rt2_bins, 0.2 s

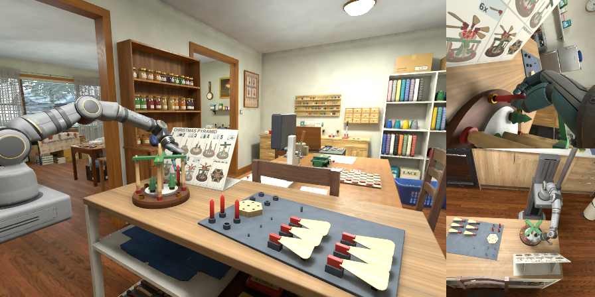R 583 -161 943, -35 -17 -92, 34 -94 5, 7, tips 12 30 104, 20 50 105, 5 51 105. Base. Camera -148 -849 1190, 84 52 -16, 53 -85 0

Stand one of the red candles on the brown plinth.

0 128 128 125 128 128 128 255 128 128 128 128 128 128 128 128 128 128 128 128
